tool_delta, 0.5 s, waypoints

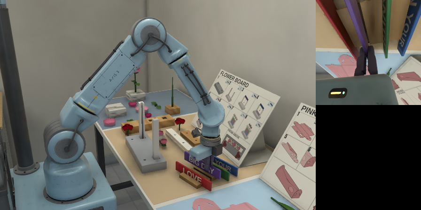R 171 604 981, 0 100 0, 78 0 63, 5. Base. Camera 663, 0 36 93, 100 1 0

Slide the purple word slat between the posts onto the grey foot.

R617472364500499519495 B500500500
